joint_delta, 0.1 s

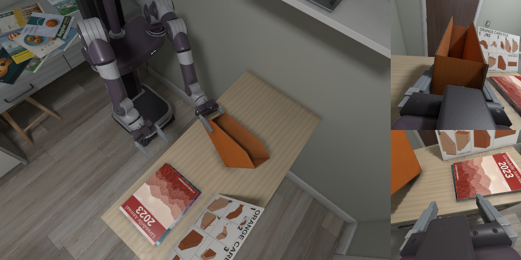R joints 22 29 15 104 -45 -24 29, 593 -333 121, 79 0 -62, 0 -100 0, 94. L joints -23 52 26 61 12 -45 -8, 730 -66 145, 96 -26 -7, -26 -96 0, 87. Torso joints 618. Base. Camera 902 -545 1013, -24 39 -89, 75 65 9

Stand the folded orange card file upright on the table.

R499500501500503500498500 L429536503496689443396495 B500500500
